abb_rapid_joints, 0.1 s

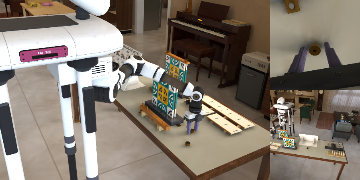R joints -45 90 111 93 91 70 -140, 768 8 18, 0 1 -100, 100 4 0, 42. Torso joints 681. Base. Camera -163 -996 883, 44 79 -43, 88 -48 2
MoveAbsJ [-45.1,90.1,110.7,93.0,91.4,70.0,-140.3], vmax, fine, tool0;
g_MoveTo 42.4;
Set_torso [680.6];
Set_base [0.0,0.0,0.0];

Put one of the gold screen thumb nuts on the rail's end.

MoveAbsJ [-45.2,90.1,110.8,92.9,91.5,70.0,-140.2], vmax, fine, tool0;
g_MoveTo 2.4;
Set_base [0.0,-0.1,0.0];
